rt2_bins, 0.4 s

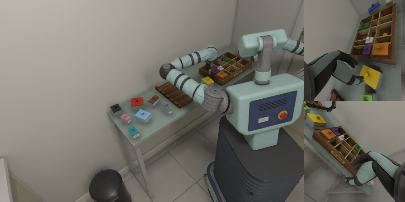R 458 -238 141, 0 0 -100, 92 39 0, 35, tips 12 16 104, 20 64 105, 6 63 105. L 494 80 128, -10 2 -99, -97 22 10, 36, tips 13 -15 105, 20 -63 105, 6 -63 105. Base. Camera -584 588 978, 73 -6 -68, -20 -97 -13

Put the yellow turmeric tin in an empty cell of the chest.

0 128 128 128 128 128 128 141 128 128 128 128 128 128 128 128 128 127 131 103 130 130 146 143 128 128 128 128 128 128 128 128 128 128 128 128
